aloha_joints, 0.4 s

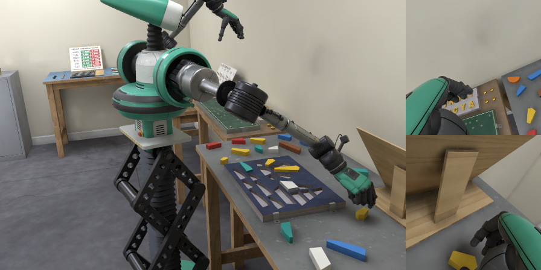R joints 44 87 -77 90 33 -47 121, 417 -617 893, 28 2 -96, 23 -97 4, 20, tips 15 23 124, 15 72 125, 6 43 74, -10 40 66, -21 39 59. L joints 100 48 -53 104 75 -108 48, 456 195 1358, 0 0 -100, -100 0 0, 96, tips 15 12 123, 21 -106 124, 4 -106 125, -13 -107 122, -28 -104 102. Torso joints 364. Base. Camera -534 -1379 1522, 44 84 -32, 88 -48 -5
[1.753, 0.843, -0.932, 1.823, 1.314, -1.891, 0.837, 1.00, 0.015, 0.012, 0.123, 0.021, -0.106, 0.124, 0.004, -0.106, 0.125, -0.013, -0.107, 0.122, -0.028, -0.104, 0.102, 0.763, 1.511, -1.337, 1.566, 0.581, -0.817, 2.115, 0.21, 0.015, 0.023, 0.124, 0.015, 0.072, 0.125, 0.006, 0.043, 0.074, -0.010, 0.040, 0.066, -0.021, 0.039, 0.059, 0.364, 0.000, 0.000, 0.000]

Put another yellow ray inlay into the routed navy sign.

[1.753, 0.843, -0.932, 1.823, 1.314, -1.891, 0.837, 1.00, 0.015, 0.012, 0.123, 0.021, -0.106, 0.124, 0.004, -0.106, 0.125, -0.013, -0.107, 0.122, -0.028, -0.104, 0.102, 0.760, 1.503, -1.338, 1.558, 0.574, -0.814, 2.119, 0.21, 0.015, 0.023, 0.124, 0.015, 0.072, 0.125, 0.006, 0.044, 0.074, -0.010, 0.040, 0.067, -0.021, 0.039, 0.059, 0.364, 0.000, 0.000, 0.000]
